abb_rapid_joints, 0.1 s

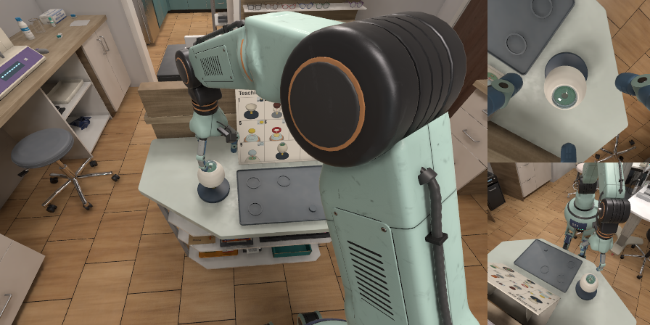R joints -21 23 84 -4 65 -68, 494 187 257, 0 -1 -100, 0 100 -1, 100, tips 0 -58 147, 51 29 147, -50 28 147. Torso joints 271. Base. Camera 48 193 718, 64 -14 -76, -21 -98 0
MoveAbsJ [-21.1,23.1,84.2,-3.6,65.1,-67.7], vmax, fine, tool0;
g_MoveTo 99.9;
Set_thumb [0.0,-58.1,147.1];
Set_index [50.7,29.1,146.8];
Set_middle [-49.7,28.4,146.9];
Set_torso [271.4];
Set_base [0.0,0.0,0.0];

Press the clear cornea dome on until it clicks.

MoveAbsJ [-21.2,20.8,87.0,-3.6,65.0,-67.6], vmax, fine, tool0;
g_MoveTo 100.7;
Set_thumb [0.0,-58.4,147.0];
Set_index [51.4,29.3,146.2];
Set_middle [-49.4,28.3,146.6];
